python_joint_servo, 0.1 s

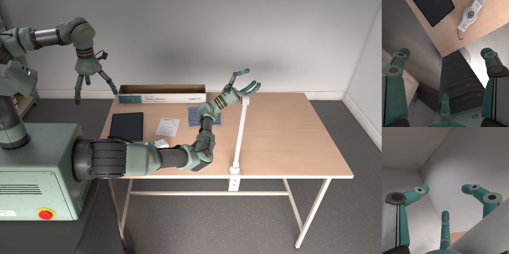R joints 42 46 -24 61 84 80 47, 573 -717 1100, 25 -81 54, -31 -59 -74, 73, tips 0 -44 147, 39 22 147, -39 23 147. L joints 117 2 -89 80 -104 118 -50, 448 -72 1115, 0 0 -100, 0 -100 0, 142, tips 0 82 147, 71 -41 147, -71 -41 147. Torso joints 324. Camera -525 -430 1712, 78 -2 -62, -1 -100 1
right.servo_j([0.733, 0.804, -0.418, 1.065, 1.465, 1.397, 0.824])
right.gripper.move(0.073)
right.move_thumb(0.000, -0.044, 0.147)
right.move_index(0.039, 0.022, 0.147)
right.move_middle(-0.039, 0.023, 0.147)
left.servo_j([2.036, 0.032, -1.561, 1.397, -1.809, 2.055, -0.871])
left.gripper.move(0.142)
left.move_thumb(0.000, 0.082, 0.147)
left.move_index(0.071, -0.041, 0.147)
left.move_middle(-0.071, -0.041, 0.147)
torso.move(0.324)

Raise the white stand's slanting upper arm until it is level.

right.servo_j([0.894, 0.740, -0.414, 0.938, 1.347, 1.475, 0.980])
right.gripper.move(0.074)
right.move_thumb(0.000, -0.045, 0.147)
right.move_middle(-0.040, 0.023, 0.146)
left.servo_j([2.036, 0.034, -1.559, 1.401, -1.809, 2.054, -0.869])
